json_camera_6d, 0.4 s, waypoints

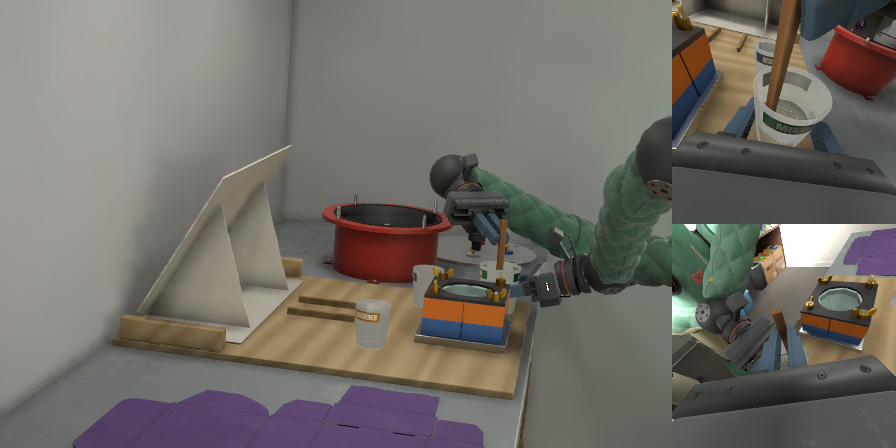R 295 24 2037, 33 56 -76, -92 2 -38, 11. L 294 122 2063, -91 19 36, 33 -17 93, 67. Base. Camera 576, 7 -98 -21
{"right": {"position": [0.295, 0.024, 2.037], "rotation": [0.201, -0.828, -0.523, -0.923, 0.018, -0.384], "gripper": 0.011}, "left": {"position": [0.294, 0.122, 2.063], "rotation": [-0.243, -0.966, -0.094, 0.328, -0.173, 0.929], "gripper": 0.067}, "base": [0.000, 0.000, 0.000]}

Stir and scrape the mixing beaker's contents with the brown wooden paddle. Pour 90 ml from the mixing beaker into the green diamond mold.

{"right": {"position": [0.292, 0.013, 2.090], "rotation": [0.201, -0.827, -0.524, -0.924, 0.017, -0.381], "gripper": 0.000}, "left": {"position": [0.294, 0.121, 2.064], "rotation": [-0.240, -0.966, -0.092, 0.328, -0.170, 0.929], "gripper": 0.064}, "base": [0.000, 0.000, 0.000]}
